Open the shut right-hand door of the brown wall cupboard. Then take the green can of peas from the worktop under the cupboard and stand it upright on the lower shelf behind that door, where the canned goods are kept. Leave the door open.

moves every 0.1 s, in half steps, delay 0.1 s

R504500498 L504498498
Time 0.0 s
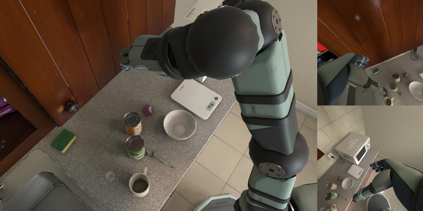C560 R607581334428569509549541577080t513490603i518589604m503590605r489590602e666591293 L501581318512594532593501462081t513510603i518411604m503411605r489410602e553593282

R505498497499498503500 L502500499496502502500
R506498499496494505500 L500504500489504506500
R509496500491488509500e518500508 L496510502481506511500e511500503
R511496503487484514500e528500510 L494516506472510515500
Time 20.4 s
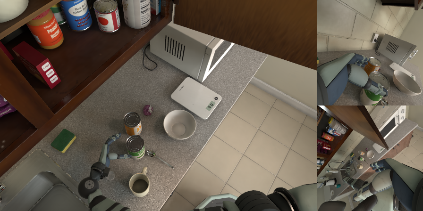C560 R638575319418524447480574564080t513490603i518589604m503590605r489590602e709603302 L470718328582534545548500412081t512511603i518411604m503410606r489410602e495674250

Lt500501500i500498500
Lt500506498i500493497m501496498r500499499
Lt498513493i500486492m501489493r500493496
Lt500516489i500482487m500486490r500486491
Lt501515488i500486489m500486490r500484489
Li500490491m500489492
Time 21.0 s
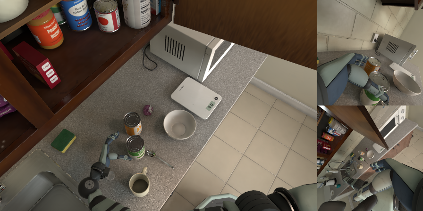C560 R638575319418524447480574564080t513490603i518589604m503590605r489590602e709603302 L470718328582534545548500412081t512523597i518399598m504401600r489403598e495674250

Li500495496m500493495r500492494
Li500498498m500496497r500496496
hold
L509506500t500497503i500506505m500505504r500506504
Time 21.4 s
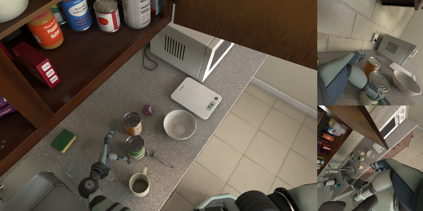C560 R638575319418524447480574564080t513490603i518589604m503590605r489590602e709603302 L470718328582534545548500412081t513531589i518390590m503390592r489390589e495674250

L518520504500498500500t500493506i500509507m500509507r500510508
L528536510t500490508i500512509m500511509r500511509
L535550515500496500500t500490507i500512508m500511508r500511508
L536556516500494500500i500511507m500511507r500511506
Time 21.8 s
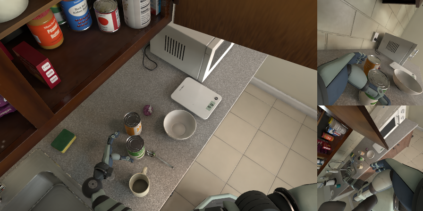C560 R638575319418524447480574564080t513490603i518589604m503590605r489590602e709603302 L472722329582534546549500413081t513525594i518398597m503397598r489398595e496675249

L534556516t500495503i500511506m500512505r500511504
L527548512500496500500t500495503i500511504m500512503r500511502
L520534507500496500500t500494503i500512502m500512501r500510501
L513520502t500492504i500510501m500511500r500510501
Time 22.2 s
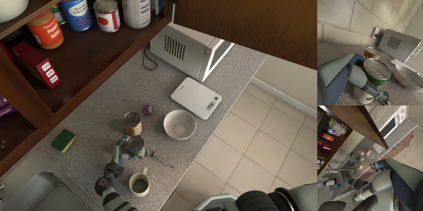C560 R638575319418524447480574564080t513490603i518589604m503590605r489590602e709603302 L479734332581533548551500414081t513517600i518412605m504412605r489412602e497680248

Lt499492503i500499500m500511500r500510500
L504500498t500491502i500497500m500498500r500511500
Lt500490501m500496500r500499500
Lt500495502i500506501m500502500r500502500
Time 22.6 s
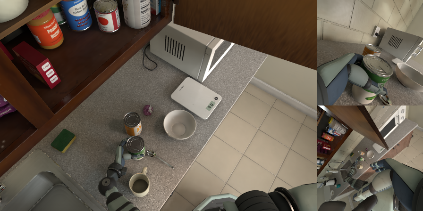C560 R637575319418524447480574564080t513490603i518589604m503590605r489590602e709603302 L480736333580533549552500415078t513509604i518416605m504421606r489423602e497682248

Lt500480503i499516501m500510499r500504500
Lt501465501i499523501m500514499
R502500499 Lt501459499i499521500m500513499r500507500
Lt501458498i500523498m500516498r500508500
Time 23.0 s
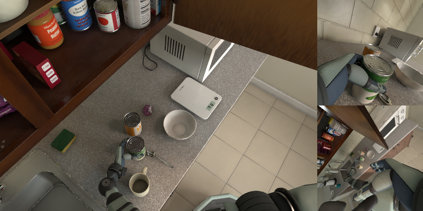C560 R638575319418524447480574564080t513490603i518589604m503590605r489590602e709603302 L480736333580534549552500415070t513504605i517422606m504422605r489422602e497682248

Li500524498m500517498
L502490499
L500474500
L494450501501498502500
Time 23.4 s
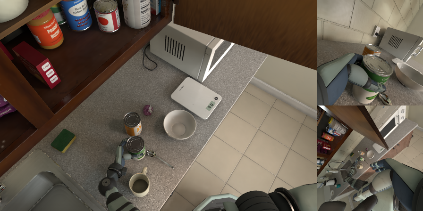C560 R637575319418524447480574564080t513490603i518589604m503590605r489590602e709603302 L480736333580534549553499415069t513503605i517423606m503422605r489422602e497681248

L486430503501492502500
L477428504500482500500e480426563
L469442506501472497500e486434578
L463448507503466496500
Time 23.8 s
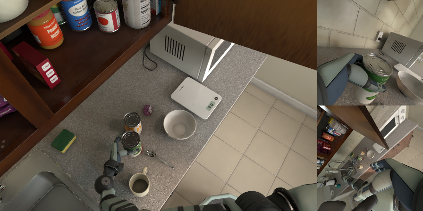C560 R637575319418524447480574564080t513490603i518589604m503590605r489590602e709603302 L475725334575535556560499420069t513503605i517423606m503422605r489422602e494669254

L456450508504464498500
L456438504502462499500e504430532
L460424497502462499500e512414521
L466408489502462499500e521400525
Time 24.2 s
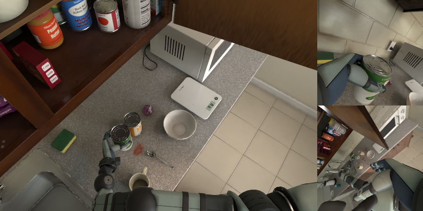C560 R637575319418524447480574564080t513490603i518589604m503590605r489590602e709603302 L465714337557534574579500439069t513503605i517423606m503422605r489422602e494656266

L475400484500464500500
L485392481500466500500
L497388479500472500500
L507386476500476500500t501460498
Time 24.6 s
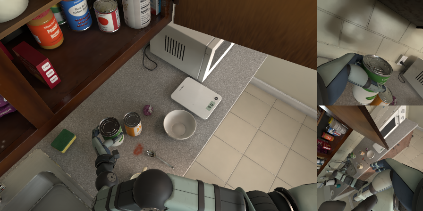C560 R637575319418524447480574564080t513490603i518589604m503590605r489590602e709604302 L458693334536534587592500461069t513503605i517423606m503422605r489422602e500634272

L512386475500478500500
L517388477500480500500
L525390479500484500500
L531390481499486498500e589428524
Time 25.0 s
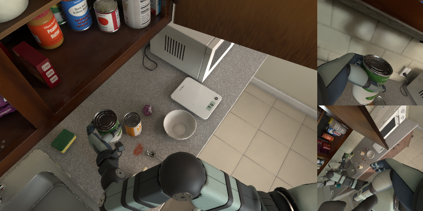C560 R637575319418524447480574564080t513490603i518589604m503590605r489590602e709603302 L460670329522534591597500477068t512503605i517423606m503422605r489422602e514614275

L533390482499486498500
L536390487498484501500
L538390490498484501500
L537398493500486500500
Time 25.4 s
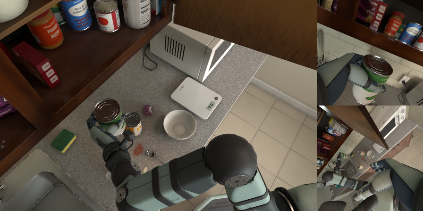C560 R637575319418524447480574564080t513490603i518589604m503590605r489590602e709603302 L466648326511534593599500488068t512503605i517423606m503422605r489422602e534599279

L533410493500486500500
L526430493500490500500e568488524
L518450495500492500500e544500535
L510472497e524506530
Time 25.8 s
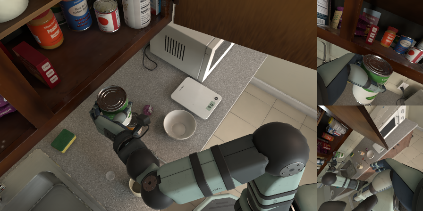C560 R638575319418524447480574564080t513490603i518589604m503590605r489590602e709603302 L472631325503534594600500497068t512503605i517423606m503422605r489422602e553593282

hold
L501494497
hold
hold
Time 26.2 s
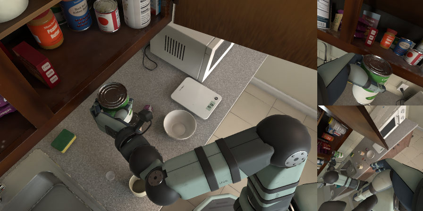C560 R637575319418524447480574564080t513490603i518589604m503590605r489590602e709603302 L472629326502534594600500498068t512503605i517423606m503422605r489422602e556594286

hold
hold
L503498496
L503500496
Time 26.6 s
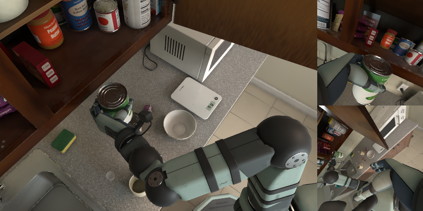C560 R638575319418524447480574564080t513490603i518589604m503590605r489590602e709603302 L472629325502534594600500498068t512503605i517423606m503422605r489422602e556594286

hold
hold
hold
L505480497
L510462501500498500500
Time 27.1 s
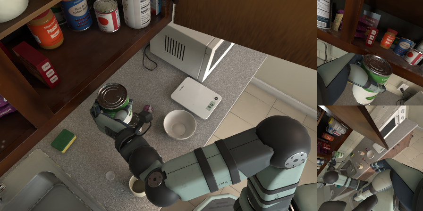C560 R637575319418524447480574564080t513490603i518589604m503590605r489590602e709603302 L472629325502534594600500498068t512503605i517423606m503422605r489422602e555594286

L514440504
L516426509498496501500
L513408516498494501500
L509402525500494500500e528502514
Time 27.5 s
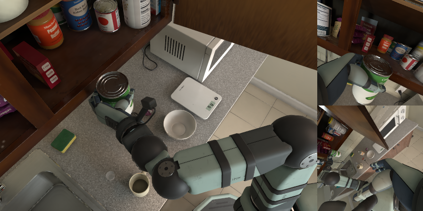C560 R637575319418524447480574564080t513490603i518589604m503590605r489590602e709603302 L474617327500535594600500500068t512503605i517423606m503422605r489422602e561593286

L494414542500494500500e502512533
L475436557500494500500e481518540
L454468571
L445490574
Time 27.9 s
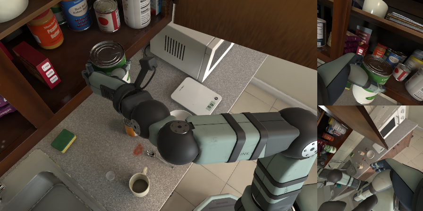C560 R638575319418523447480574564080t513490603i518589604m503590605r489590602e709603302 L471601337496535594600500504068t512503605i517423606m503422605r489422602e563595291

L443502570502498499500
L447502566t501461499
L454504562501498502500
L458506557501498502500
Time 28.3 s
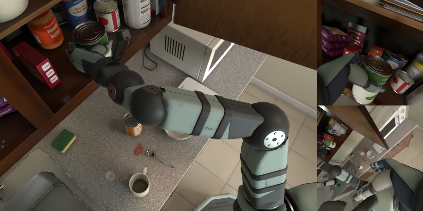C560 R637575319418524447480574564080t513490603i518589604m503590605r489590602e709603302 L459602353496534594600499505069t512504605i517423606m503422605r489422602e552599295

L463510552
L466512546501498502500
L478518530e474526523
L490520515500498500500
